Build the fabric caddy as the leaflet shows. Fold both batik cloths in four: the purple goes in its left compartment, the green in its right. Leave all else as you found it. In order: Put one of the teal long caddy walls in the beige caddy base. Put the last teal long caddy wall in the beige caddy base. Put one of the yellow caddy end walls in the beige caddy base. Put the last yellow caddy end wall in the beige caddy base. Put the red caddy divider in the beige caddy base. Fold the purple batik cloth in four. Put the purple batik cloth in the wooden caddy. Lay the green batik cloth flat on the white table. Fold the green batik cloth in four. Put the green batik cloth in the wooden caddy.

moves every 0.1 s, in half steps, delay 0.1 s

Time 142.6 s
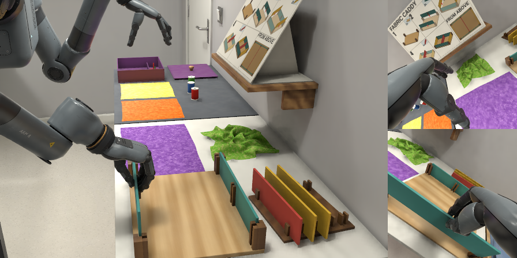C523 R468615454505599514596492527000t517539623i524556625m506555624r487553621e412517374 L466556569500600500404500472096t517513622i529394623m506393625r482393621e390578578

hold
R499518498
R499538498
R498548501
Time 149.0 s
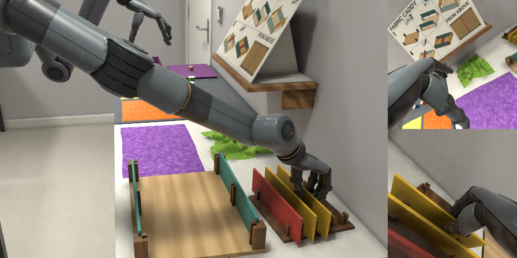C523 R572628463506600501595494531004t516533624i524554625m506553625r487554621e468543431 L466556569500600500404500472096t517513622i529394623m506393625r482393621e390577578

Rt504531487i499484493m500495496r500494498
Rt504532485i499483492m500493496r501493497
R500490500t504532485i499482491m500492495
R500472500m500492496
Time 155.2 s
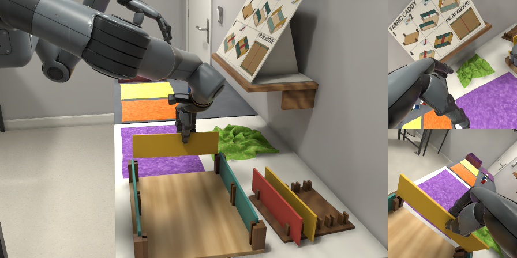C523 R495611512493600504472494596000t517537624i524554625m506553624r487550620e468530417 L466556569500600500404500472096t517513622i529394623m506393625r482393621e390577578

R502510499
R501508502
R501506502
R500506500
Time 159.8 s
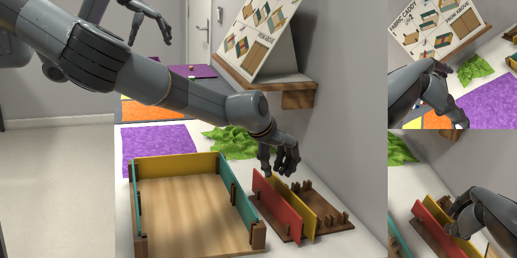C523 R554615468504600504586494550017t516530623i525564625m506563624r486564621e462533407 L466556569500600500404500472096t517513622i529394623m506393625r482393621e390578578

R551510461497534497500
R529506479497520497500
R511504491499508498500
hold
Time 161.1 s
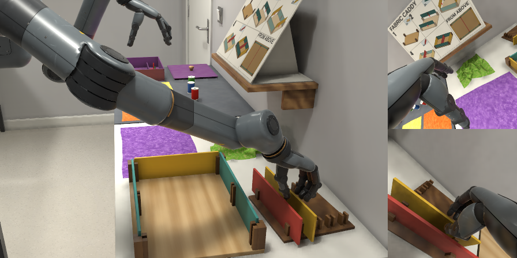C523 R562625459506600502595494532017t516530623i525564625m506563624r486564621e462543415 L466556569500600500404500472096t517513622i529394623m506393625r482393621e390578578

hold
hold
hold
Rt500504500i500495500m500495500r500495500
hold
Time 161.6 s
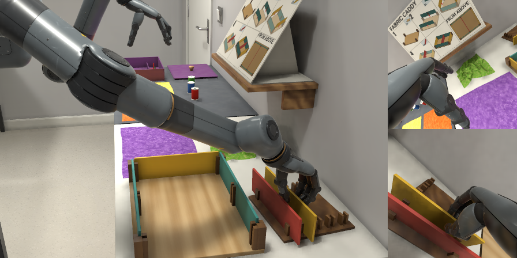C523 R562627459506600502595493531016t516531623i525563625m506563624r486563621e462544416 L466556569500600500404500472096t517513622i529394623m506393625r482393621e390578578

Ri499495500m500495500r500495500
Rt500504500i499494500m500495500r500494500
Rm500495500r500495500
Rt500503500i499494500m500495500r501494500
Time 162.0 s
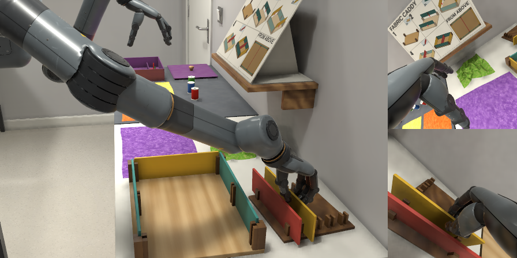C523 R562627459506600502595493531005t517535623i524557625m506557625r487556621e462544416 L466556569500600500404500472096t517513622i529394623m506393625r482393621e390578578

Rt500501500i500498499m500499500r501494500
Rt502512496i499493497m500498498
Rt503524490i499487494m500495496r500495498
Rt504531485i499483492m500492495r501493497
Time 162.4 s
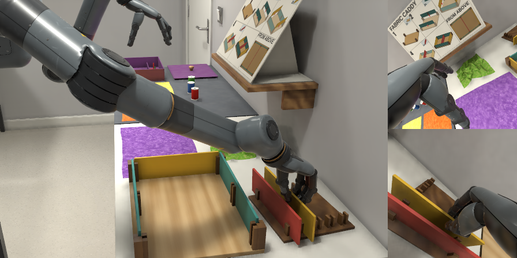C523 R562627459506600502595493532002t517536624i524554625m506555624r487553622e462544416 L466556569500600500404500472096t517513622i529394623m506393625r482393621e390578578

R500490500t504529486m500493496
R500472500m500492497
R500454500i499483492
R500446500e503466475
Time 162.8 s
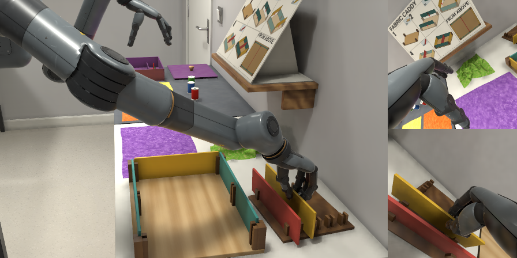C523 R562624459506600502595493532000t516538623i524554625m506554624r487553622e461543414 L466556569500600500404500472096t517513622i529394623m506393625r482393621e390578578

R500440500
R500434500
R500436500
R500448500
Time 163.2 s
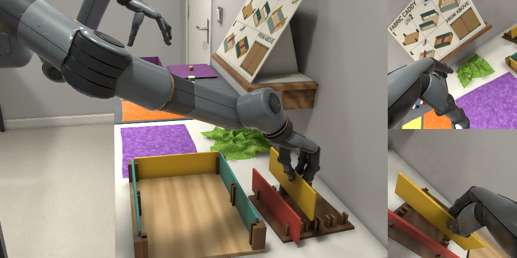C523 R562610459507600502595493531000t517538623i524555625m506553624r487551622e462536409 L466556569500600500404500472096t517513622i529394623m506393625r482393621e390578578

R500468500
R500486500
hold
hold
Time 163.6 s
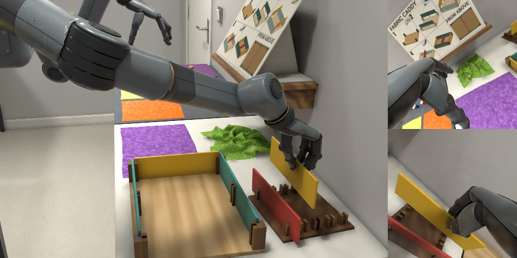C523 R562605459506600502595493531000t517538623i524555625m506553624r487551622e462532406 L466556569500600500404500472096t517513622i529394623m506393625r482393621e390578578

R479498486500480500500
R457498473500460500500
R444498463501452502500
R440498461501448502500
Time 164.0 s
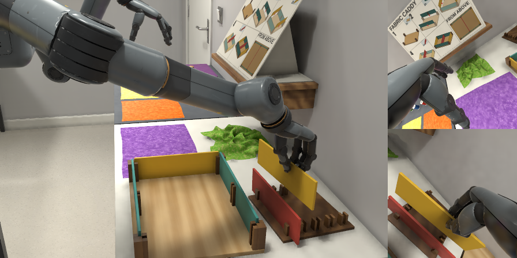C523 R557605455506600503587493548000t517538623i524555625m506553624r487551622e460528402 L466556569500600500404500472096t517513622i529394623m506393625r482393621e390578578

R442498460501446502500m500494497r500494497
R441500462500444503500
R438498465500444503500e472508474
R435496460501438502500
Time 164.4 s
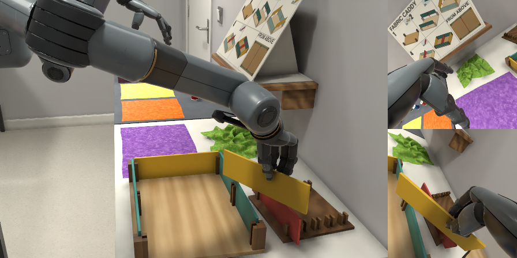C523 R544605447505600504562494578000t517538623i524555625m506553624r487551621e455520395 L466556569500600500404500472096t517513622i529394623m506393625r482393621e390578578

R426496452503432503500
R423496449504430502500
R421498450503430503500
R421502450501432502500
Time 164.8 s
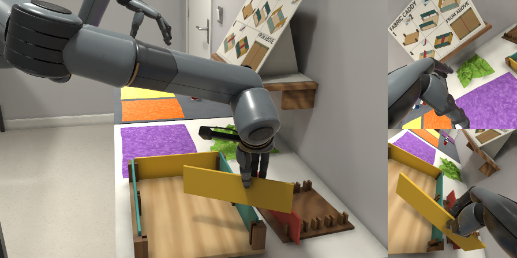C523 R529604438502600506518493598000t517538623i524555625m506553624r487551621e449522390 L466556568500600500404500472096t517513622i529394623m506393625r482393621e390578578

R424506451501436502500
R435510457500448503500e493496495
R452512469500464503500e495496497
R472510484500482503500e499498498
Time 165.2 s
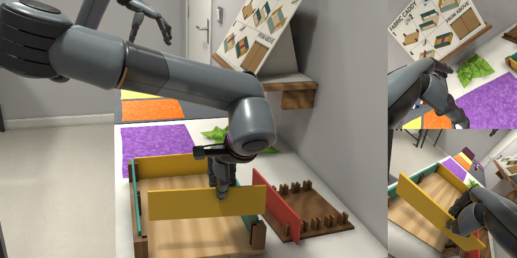C523 R514606428500600506477494597000t517538623i524555625m506553624r487551621e446522388 L466556569500600500404500472096t517513622i529394623m506393625r482393621e390578578

R488506494500494503500
hold
hold
R502506499500498503500
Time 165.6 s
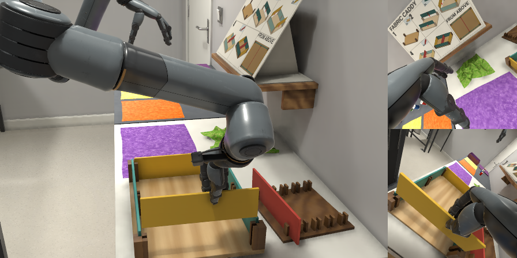C523 R512607427499600506472494596000t517538623i524555625m506553624r487551621e446522388 L466556569500600500404500472096t517513622i529394623m506393625r482393621e390578578

R502512499499496506500
R502514499499496506500
R502512499499498506500
R500508500498498504500
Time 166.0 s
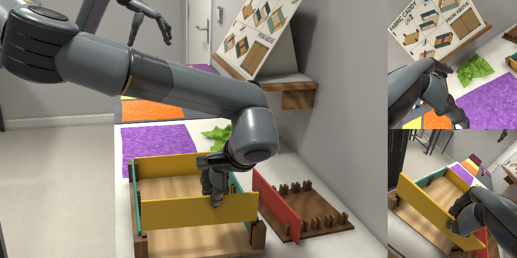C523 R512609427495600506470493595000t517538623i524555625m506553624r487551621e447524390 L466556569500600500404500472096t517513622i529394623m506393625r482393621e390578578

hold
hold
hold
hold
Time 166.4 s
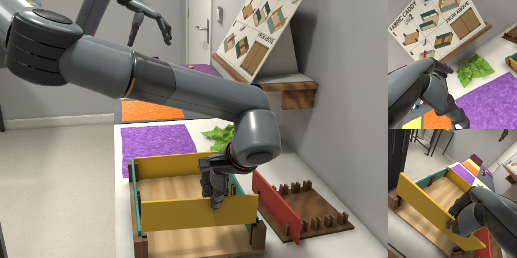C523 R512610427494600505470493595000t517538623i524555625m506553624r487551621e448525391 L466556569500600500404500472096t517513622i529394623m506393625r482393621e390578578

R500500500502502499500
R498500501
hold
hold
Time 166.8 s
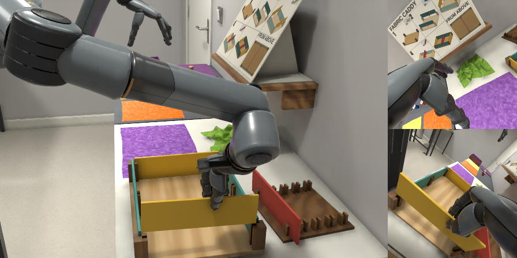C523 R512610427494600506470493595000t517538623i524555625m506553624r487551621e448525390 L466556569500600500404500472096t517513622i529394623m506393625r482393621e390578578

hold
R500506500
R500512500t503528487m500495497r500493497
R500512500
R502508499
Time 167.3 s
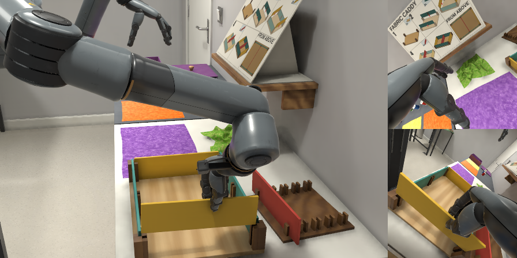C523 R512611427494600506470493595000t517538623i524555625m506553624r487551621e448526391 L466556569500600500404500472096t517513622i529394623m506393625r482393621e390578578

R503506500
R501504502
R498508501500500497500
R497512500501500494500
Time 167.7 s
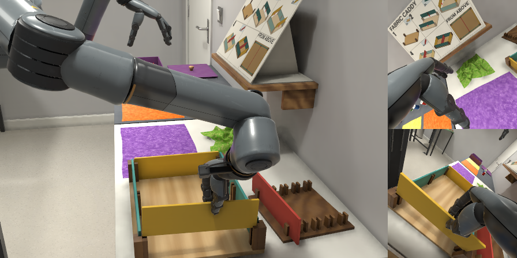C523 R512613427494600506470493595000t517538623i524555625m506553624r487550621e449527391 L466556569500600500404500472096t517513622i529394623m506393625r482393621e390578578

hold
hold
hold
hold
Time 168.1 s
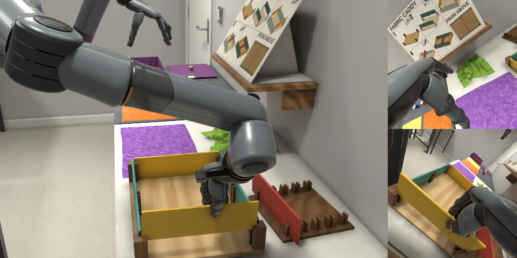C523 R512615427497600506470493595000t517538623i524555625m506553624r487550621e448528391 L466556569500600500404500472096t517513622i529394623m506393625r482393621e390578578

R498520501
R497540500
R497548500499498498500
R499544498
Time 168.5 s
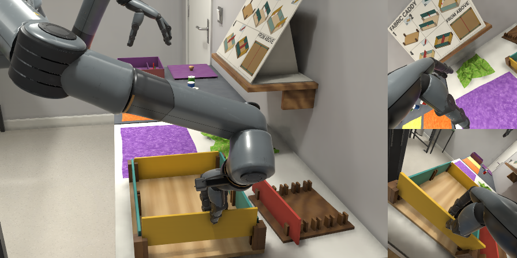C523 R512620427497600506470493595000t517538623i524555625m506553624r487550621e448530392 L466556569500600500404500472096t517513622i529394623m506393625r482393621e390578578

R500534500
R500524500
R500512500
Rt502528488m500496499r501493496
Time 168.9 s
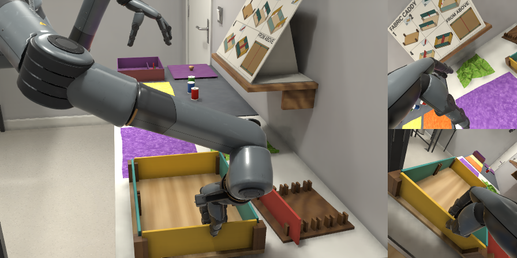C523 R512627427497600506469494595000t517538623i524555625m506553624r487550621e450535395 L466556569500600500404500472096t517513622i529394623m506393625r482393621e390578578

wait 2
R500500500t501515495i499491497m500498499r500496498
Rt500500499i500499500m500500499r500500501
Rt500499500i500501500m500501500r500501500
Rt500499500i500501500m500502500r500501500
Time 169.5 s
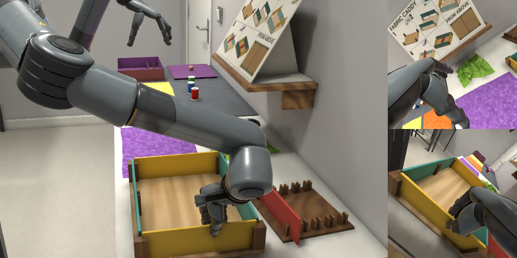C523 R512627427498600505469494595001t517537623i524556625m506554624r487551622e450535395 L466556569500600500404500472096t517513622i529394623m506393625r482393621e390578578

Rt500499500i500502500m500502500r500503500
Rt500498500i500503500m500503500r500503500
Rt500494500i501508500m500507500r499507499
Ri501506499r499507499
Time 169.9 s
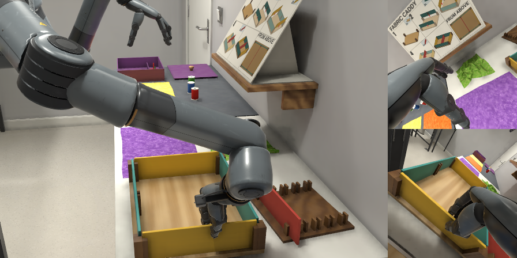C523 R512627427497600505469494595006t517534623i524558625m506556624r487554622e450535395 L466556569500600500404500472096t517513622i529394623m506393625r482393621e390578578

R500498500t500497500i500504499m500505500r499508500
R500482500r499506500
R500458500
R507440505500508500500e492460478
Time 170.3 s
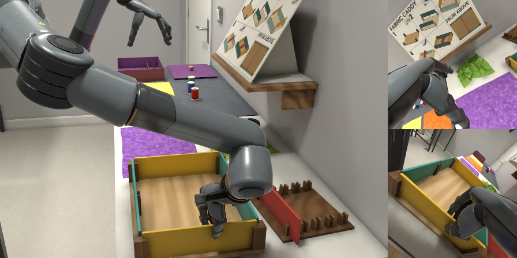C523 R512625427498600506469494595017t517530623i525564624m506563624r486562621e449535394 L466556569500600500404500472096t517513622i529394623m506393625r482393621e390578578

R518434513500520500500i500499500e494456479
R535450528500540500500e493468485
R554474541500558500500e494484492
R563492547500568500500e502492499
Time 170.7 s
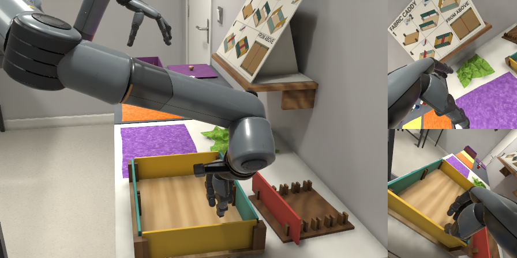C523 R516613430499600506485494599017t517530623i525563624m506563624r486564621e448526390 L466556569500600500404500472096t517513622i529394623m506393625r482393621e390578578

R569498550499572498500e507492502
R569502550499574498500e509490505
R566504550500572497500e516488510
R556506545499564496500e524482514
